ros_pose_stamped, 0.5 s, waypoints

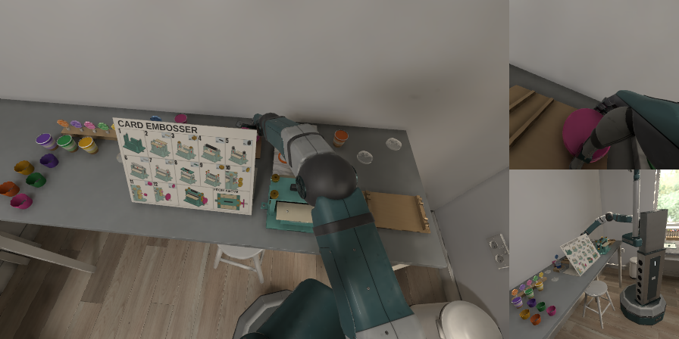R 392 699 886, -23 29 -93, 81 58 -2, 87, tips 15 -6 123, 21 96 126, 4 96 125. Base. Head 48 58. Camera -14 224 1618, 35 39 -85, 74 -67 0
pose: {position: {x: 0.3921, y: 0.6988, z: 0.8858}, orientation: {x: -0.450, y: -0.873, z: -0.075, w: 0.171}}
gripper: {position: 0.0868}
thumb: {thumb_x: 0.0145, thumb_y: -0.0059, thumb_z: 0.1232}
index: {index_x: 0.0207, index_y: 0.0961, index_z: 0.1256}
middle: {middle_x: 0.0042, middle_y: 0.0958, middle_z: 0.1255}
base: {forward: 0.0000, left: 0.0000, turn_left: 0.000}
head: {pan: 0.836, tilt: 1.012}

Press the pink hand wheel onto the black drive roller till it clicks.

pose: {position: {x: 0.3917, y: 0.6990, z: 0.8862}, orientation: {x: -0.451, y: -0.873, z: -0.075, w: 0.170}}
gripper: {position: 0.0669}
thumb: {thumb_x: 0.0168, thumb_y: 0.0423, thumb_z: 0.1243}
index: {index_x: 0.0197, index_y: 0.0695, index_z: 0.1290}
middle: {middle_x: 0.0042, middle_y: 0.0852, middle_z: 0.1258}
base: {forward: 0.0000, left: 0.0000, turn_left: -0.001}
head: {pan: 0.834, tilt: 1.012}
